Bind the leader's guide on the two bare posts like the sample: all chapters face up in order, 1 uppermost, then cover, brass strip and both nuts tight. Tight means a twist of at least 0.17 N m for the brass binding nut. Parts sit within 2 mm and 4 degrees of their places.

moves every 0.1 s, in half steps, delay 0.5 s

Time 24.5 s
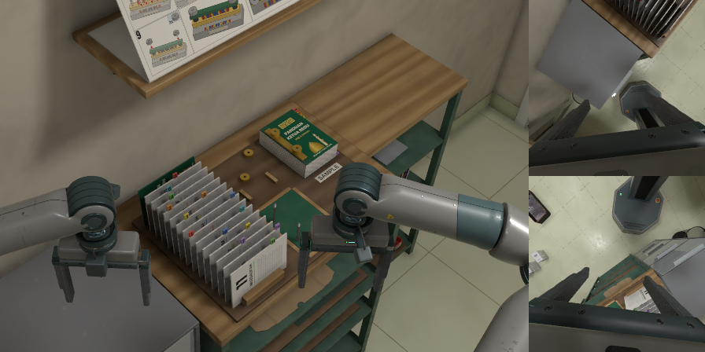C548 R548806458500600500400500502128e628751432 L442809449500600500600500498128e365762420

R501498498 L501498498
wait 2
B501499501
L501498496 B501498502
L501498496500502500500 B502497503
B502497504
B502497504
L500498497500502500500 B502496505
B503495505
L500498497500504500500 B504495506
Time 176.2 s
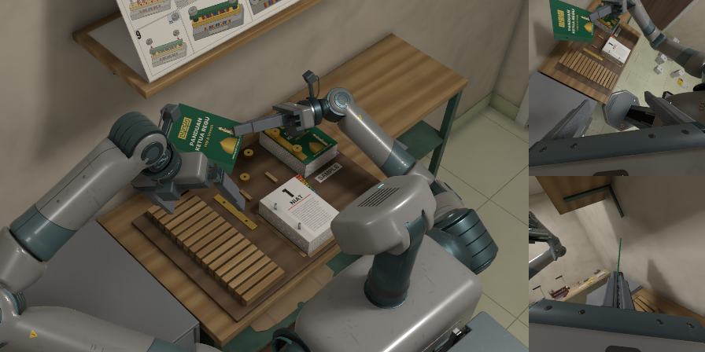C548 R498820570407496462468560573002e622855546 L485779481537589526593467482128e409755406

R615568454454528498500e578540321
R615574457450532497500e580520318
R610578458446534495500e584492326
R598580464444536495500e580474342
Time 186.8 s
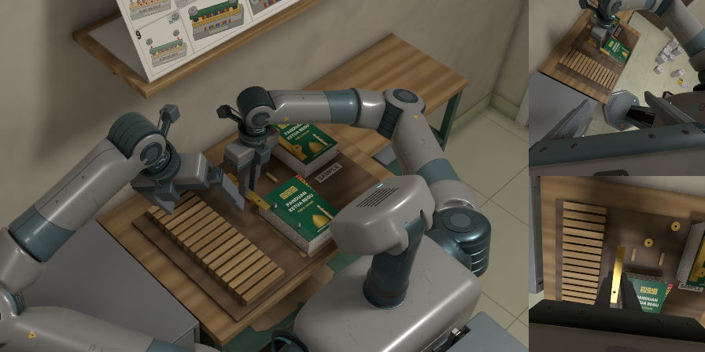C548 R507852555495600499572504569017e592802572 L485779480537589526593467482128e409755406

R504514495
hold
hold
hold
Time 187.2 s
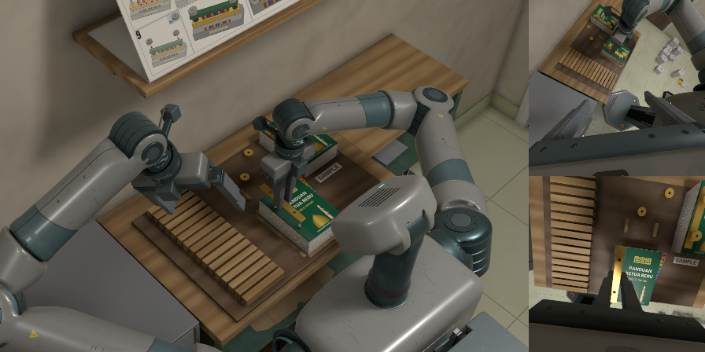C548 R527854546498600500572501569017e606803573 L485779481536589526593467482128e409755406

hold
hold
hold
hold
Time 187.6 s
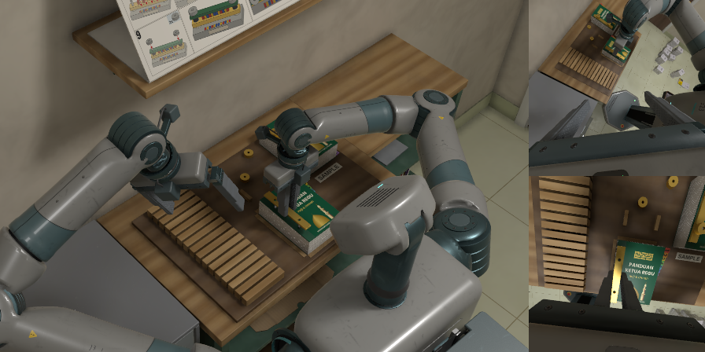C548 R529858545500600501572499569017e607804573 L485779481537589526593467482128e409755406

R503498500488500503500
R503498500479498504500
R503500502479500504500
R503506500
R502514501
R501524498
R500526500503500500500
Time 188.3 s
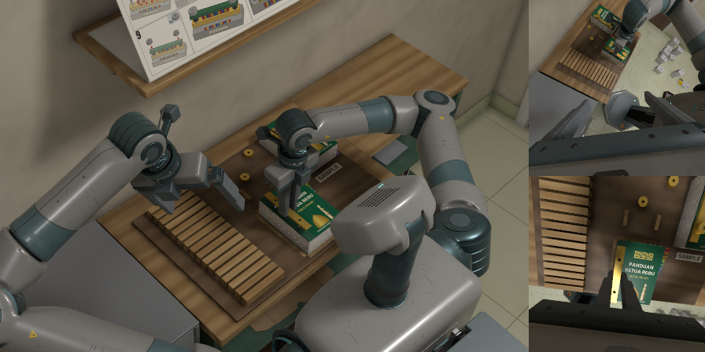C548 R529858545500600499572500569017e608804573 L485779481536589526593467482128e409755406

R500524500506500499500
R500516500512500497500
R501510498518500496500
R501504498517500498500
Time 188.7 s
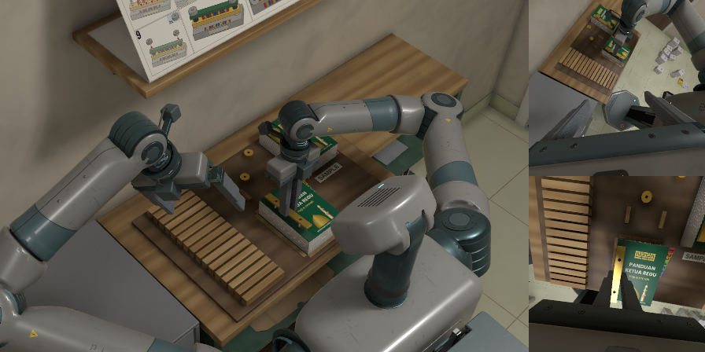C548 R529859546498599490572508569017e611805572 L485779481536589526593467482128e409755406

hold
hold
hold
R501498498500500500517
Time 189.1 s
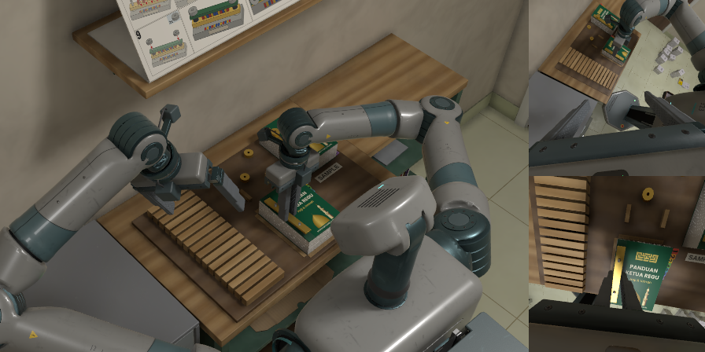C548 R529863545499600492572507569017e611808572 L485779480536589526593467482128e409755406

hold
hold
hold
hold
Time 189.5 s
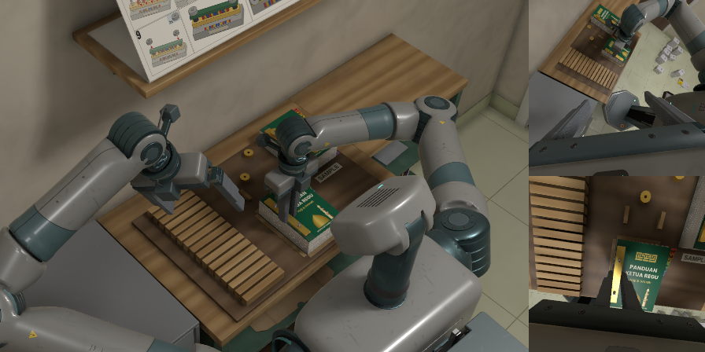C548 R529864545500600500572500569017e609808572 L485779481537589526593467482128e409755406

hold
R501494498
R501478498
R499458502500494500500
R488434519502464501500
R473422542503430502500e480448510
R452432574503404502500e472432511
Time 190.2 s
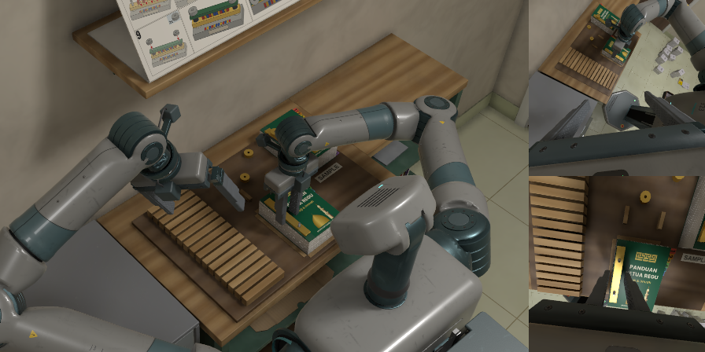C548 R529864546500600500572500569034e609808572 L485779481536589526593467482128e409755406

R436456597502398501500e466442509
R427484613502400501500
R425506619500404500500
R425524619500404500500
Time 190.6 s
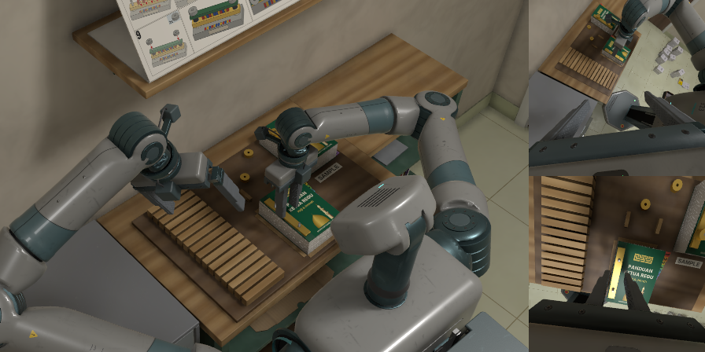C548 R528857547500600500565500576034e608805572 L485779481536589526593467482128e409755406

R429538614500402500500
R438548598503396500500
R454558578504398498500
R472568547506426499500
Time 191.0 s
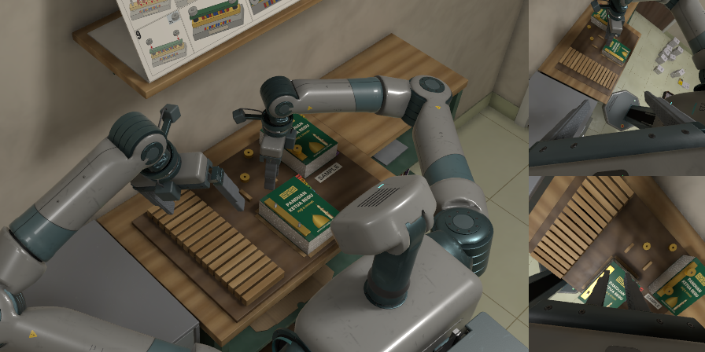C548 R517850563498600500512500599034e603795574 L485779481536589526593467482128e409755406

R489574522504460501500
R499566504
R503548500502496501500
R501528498
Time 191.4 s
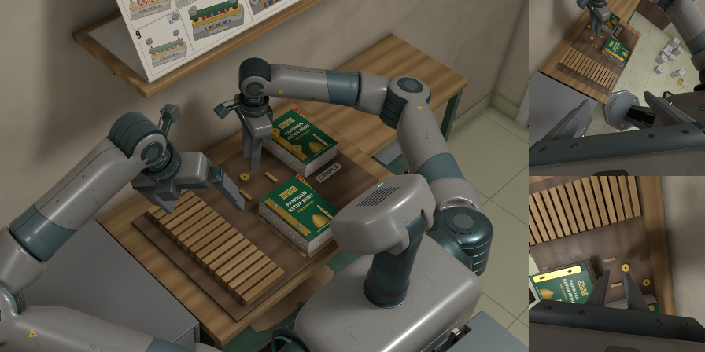C548 R505856582500600498456501590034e591796573 L485779481536589526593467482128e409755406

hold
hold
hold
hold
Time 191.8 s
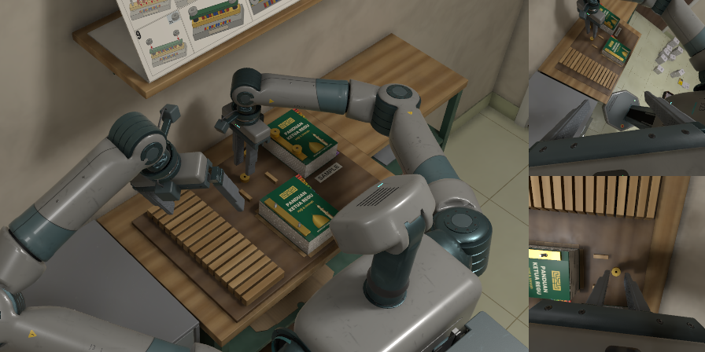C548 R503868586500600500435500576034e587800572 L485779481536589526593467482128e409755406

R501496498
R501496498500498500500
hold
R500500497
hold
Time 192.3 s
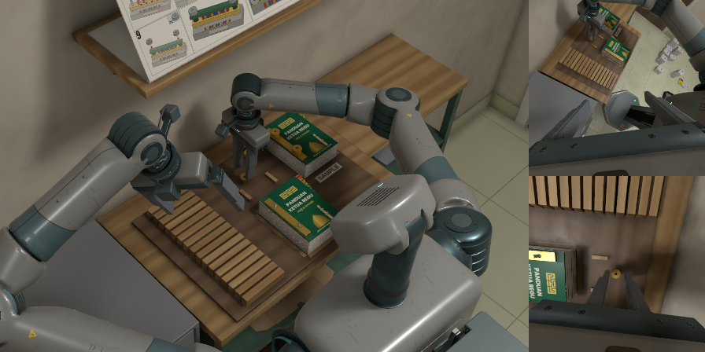C548 R503870586500600500435500576034e587802572 L485779481536589526593467482128e409755406

hold
hold
hold
R501496498
R501494498
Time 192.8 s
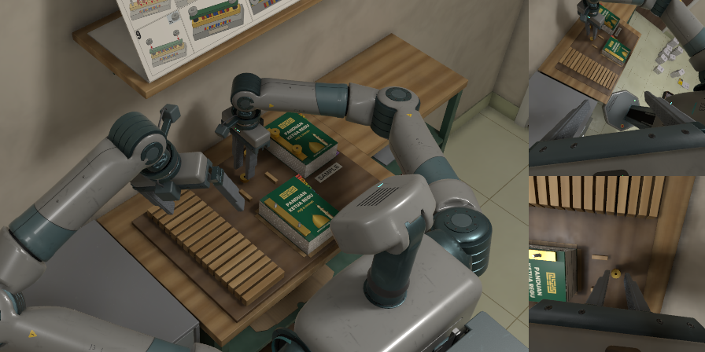C548 R503870586500600500434500575034e587802572 L485779481536589526593467482128e409755406

R501496498
hold
hold
R503500500
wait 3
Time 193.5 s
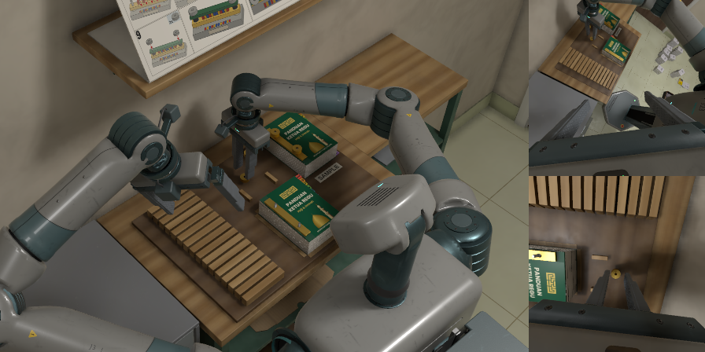C548 R503870586500600500434500575034e587802572 L485779481536589526593467482128e409755406

R502496497
R502494497
R501496498
R501498498
hold
R500500497
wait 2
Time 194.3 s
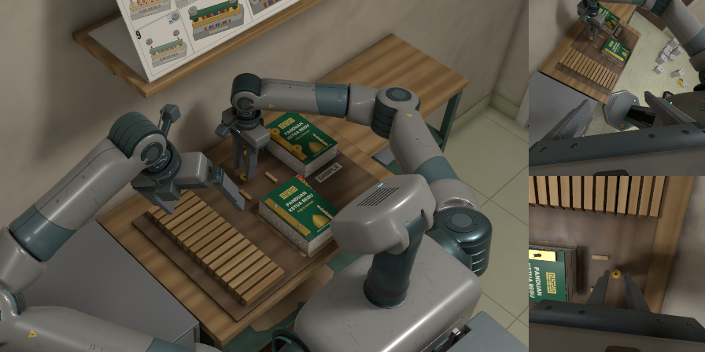C548 R503870586500600500434500575034e587802572 L485779481536589526593467482128e409755406

hold
R501496498
hold
hold
R501498498
R501500498
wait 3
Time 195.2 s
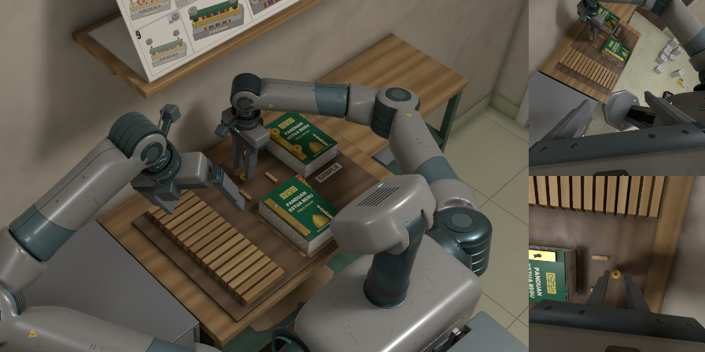C548 R503870586500600500434500575034e587802572 L485779481536589526593467482128e409755406

R506510499500494500500
R508522499500490500500
R508536499500490500500
R504538498
R502528497
R501514498500500500466
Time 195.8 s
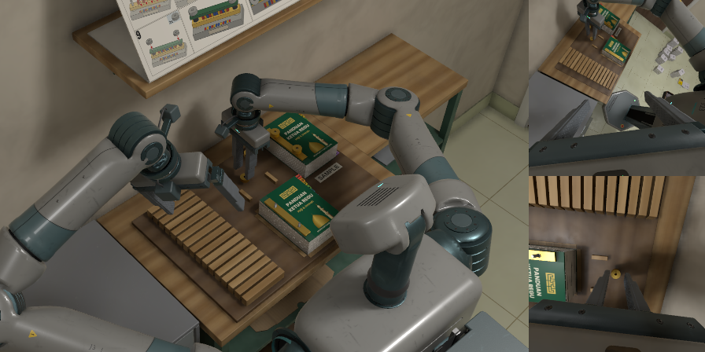C548 R503871586500600500434500575034e587802572 L485779481536589526593467482128e409755406

hold
hold
hold
hold
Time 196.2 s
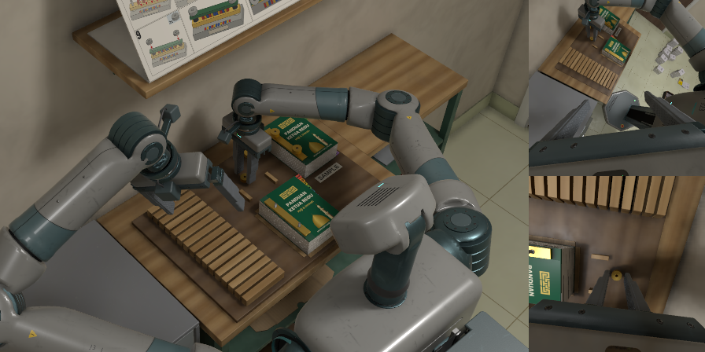C548 R504876586500600500431500572034e587805571 L485779481536589526593467482128e409755406

hold
R501496498
R501484498
R502466497500492500500
R506446489500462500500
R511432478500426500500
R521426463500398500500
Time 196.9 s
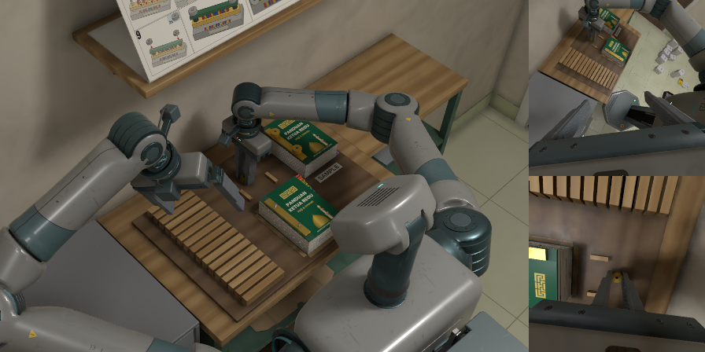C548 R504877586500600500431500572022e587806571 L485779481536589526593467482128e409755406

R529430449500388500500
R536436437500384500500
R540444427500384497500
R542450421500384497500
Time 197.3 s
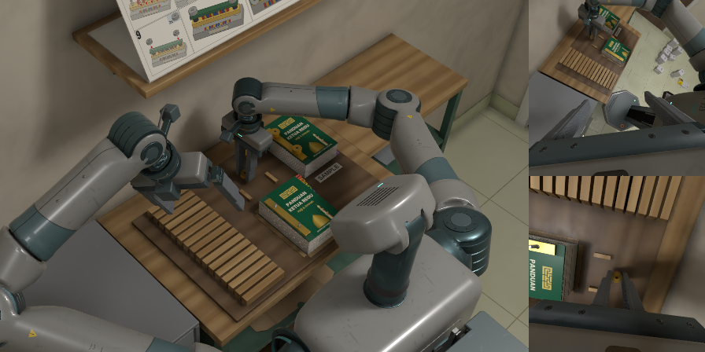C548 R504872586500600500423500564022e588803572 L485779481537589526593467482128e409755406

R546458417500384497500
R544466418498384499500
R543474420498384499500
R539486429497384498500e522490501
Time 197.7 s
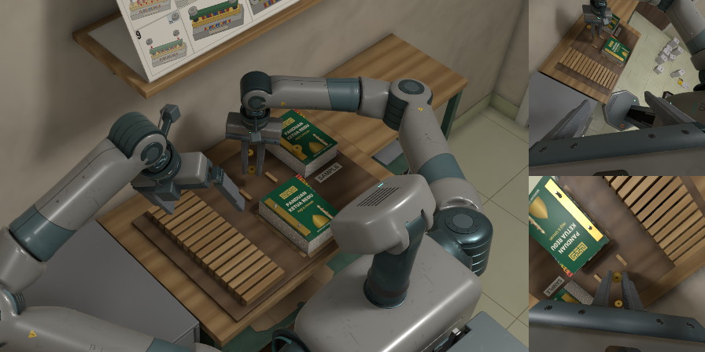C548 R508861577499600501400499504022e593797573 L485779481537589526593467482128e409755406

R533494437498384499500e513494500
R526504452498384499500e510496500
R519512464498390499500
R510520480498422499500
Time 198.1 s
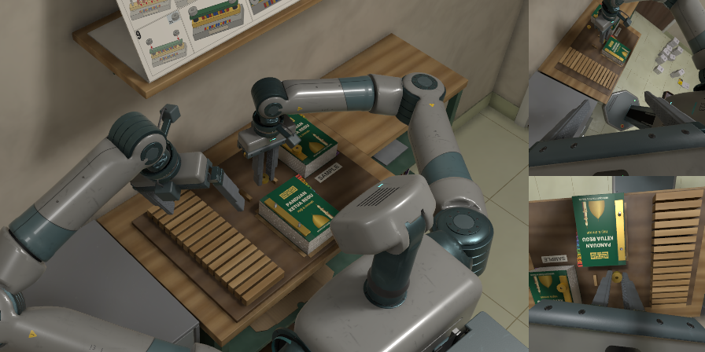C548 R516854564499600501420500441022e599793574 L485779481537589526593467482128e409755406

R506522489
R502518497
R501510498
R501504498
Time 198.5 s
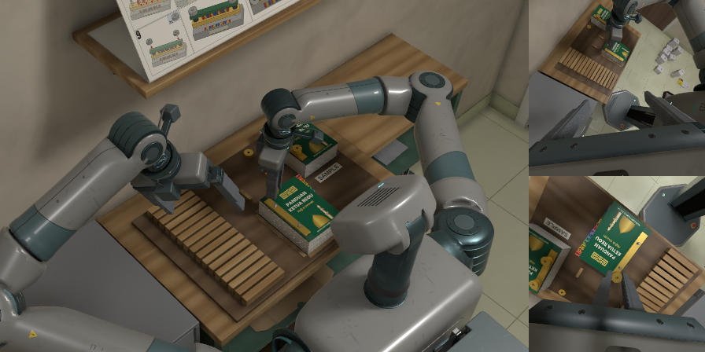C548 R521853554500600500475500403022e603792574 L485779481536589526593467482128e409755406

hold
hold
hold
hold
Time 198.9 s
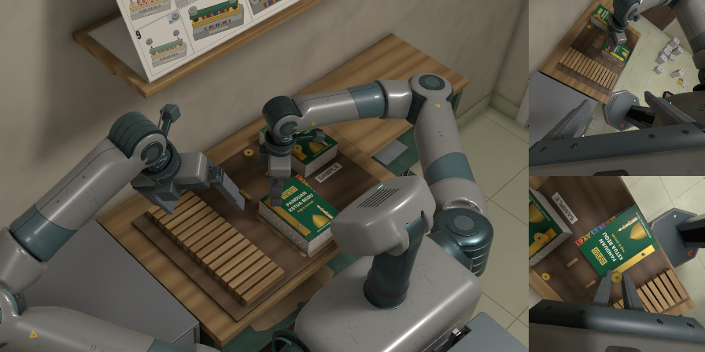C548 R522857553500600500500500400022e604794574 L485779481536589526593467482128e409755406

R502500497
R505504496
R505506496
R504508498
R501514498
R501522498
R501522498
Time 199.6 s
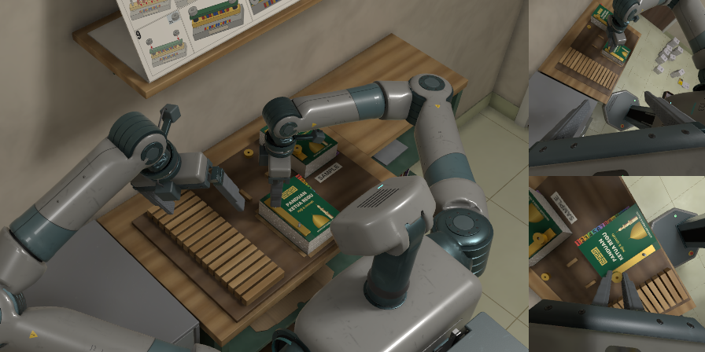C548 R522857553500600500500500400022e604794574 L485779481536589526593467482128e409755406

R501520498502506501500
R501510498502544501500
R501506498502588501500
R501506498500622500500
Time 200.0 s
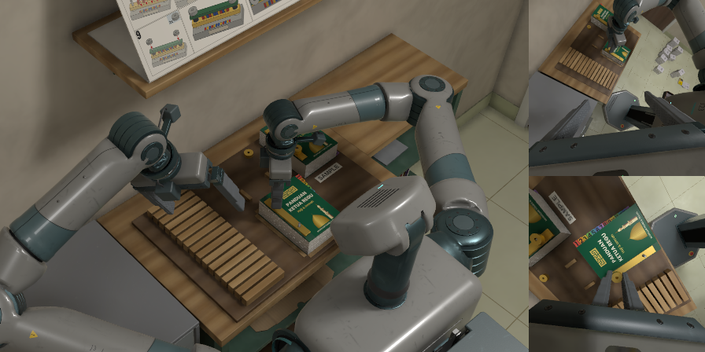C548 R522859552500600499500499400022e604795574 L485779481536589526593467482128e409755406

R501506498500636500500
R501506498500640500500
R501506498500640500500e498508499
R501506498500640500500
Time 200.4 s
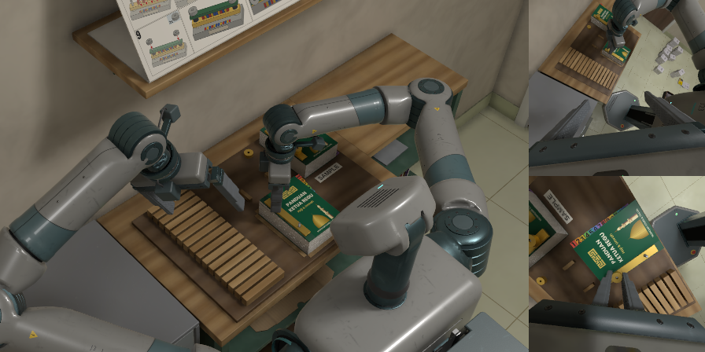C548 R522862552500600500494500400022e604797574 L485779480536589526593467482128e409755406

R501506498500640500500
R501506498500642500500
R501506498502642501500
R501506498502642501500
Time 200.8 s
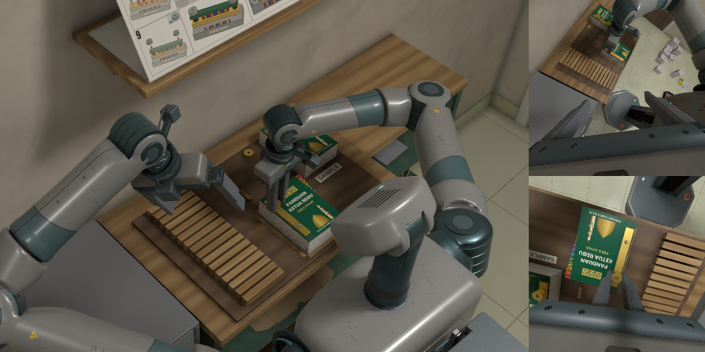C548 R522862552500600500429500430022e604799574 L485779480536589526593467482128e409755406

R501506498502640501500
R501506498502640501500e498510499
R501504498500640503500
R501504498500640503500
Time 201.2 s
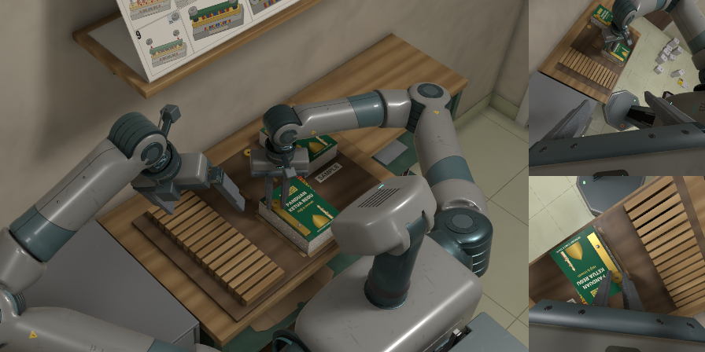C548 R522862552500600500400500503022e604800573 L485779480536589526593467482128e409755406

R501504498502640501500
R501504498500642500500
R501504498500642500500
R501504498500642500500
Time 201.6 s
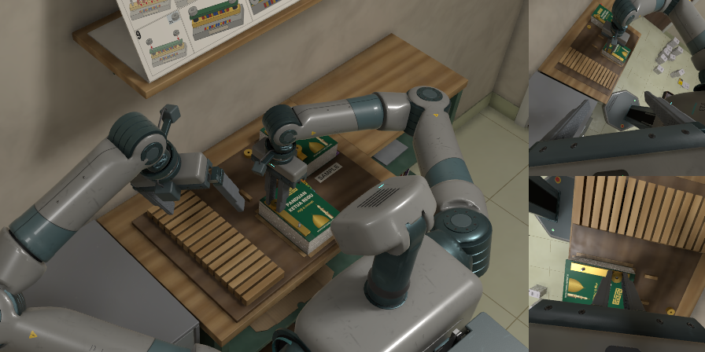C548 R522862552500600500426500567022e604802573 L485779480536589526593467482128e409755406

R501504498502640501500
R501504498502640501500e497512498
R501504498502640501500
R501504498500640500500
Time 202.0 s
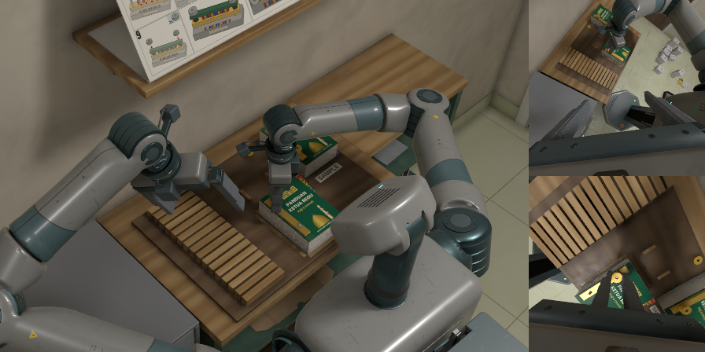C548 R522862552500600500508500600022e604804573 L485779481536589526593467482128e409755406

R501504498500642500500
R501504498502642501500
R501504498502642501500
R501504498502640501500
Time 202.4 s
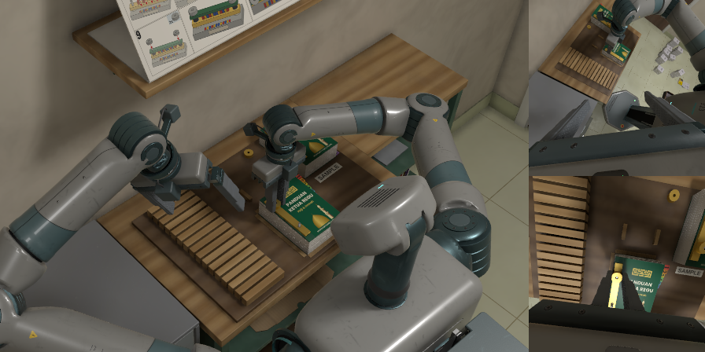C548 R522862552500600500578500563022e604806572 L485779480536589526593467482128e409755406

R501504498500632503500e498514496
R501504498500596503500
hold
R501504498500520500500
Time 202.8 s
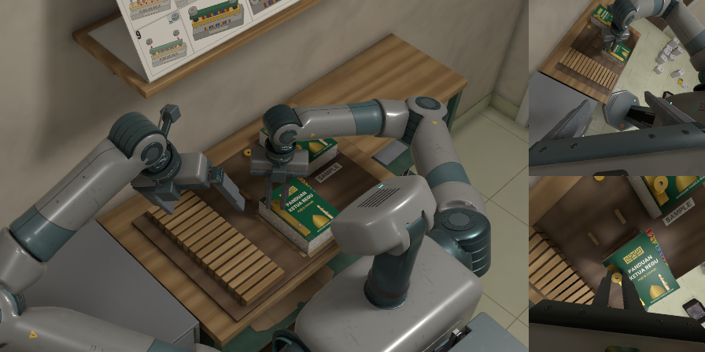C548 R522862552500600500599500486022e603808572 L485779481536589526593467482128e409755406

hold
hold
hold
R501504498500500500510
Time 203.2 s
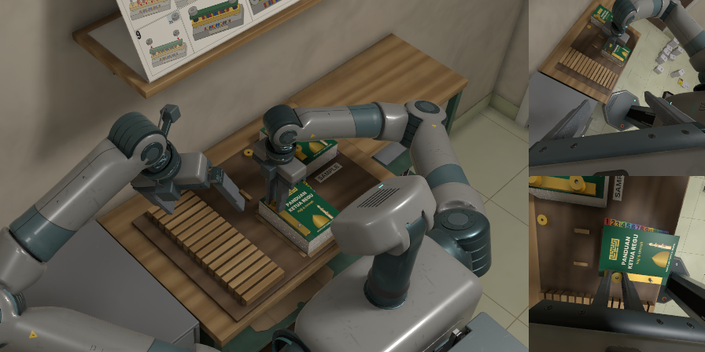C548 R522862552500600500564500423022e603811571 L485779480536589526593467482128e409755406

hold
hold
hold
R501496498500474500500
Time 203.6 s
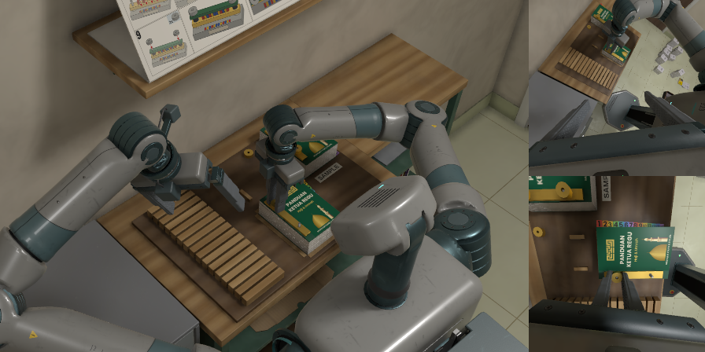C548 R522862552500600500557500418022e603811571 L485779480536589526593467482128e409755406

R501496498500430500500
R501498498500390500500
R501498498500366500500
R501498498500360500500
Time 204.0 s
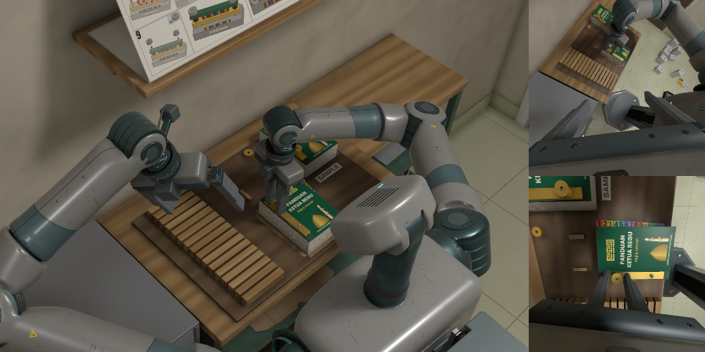C548 R522863553500600500557500418032e603811571 L485779481536589526593467482128e409755406

R501498498500356500500
R501498498500356500500
R501498498500356500500e498482503
R501498498500358500500
